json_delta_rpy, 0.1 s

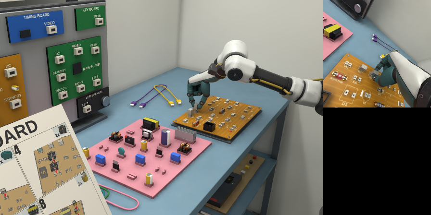R 501 -478 46, 3 -4 -100, 91 -42 4, 1, tips 16 36 124, 17 58 125, 6 45 63, -10 42 56, -22 42 51. Base. Camera 420 589 489, 17 -90 -40, -98 -20 3

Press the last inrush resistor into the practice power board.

{"arm": {"position": {"x": 0.0, "y": -0.1, "z": -1.1}, "grip": 0.00}}
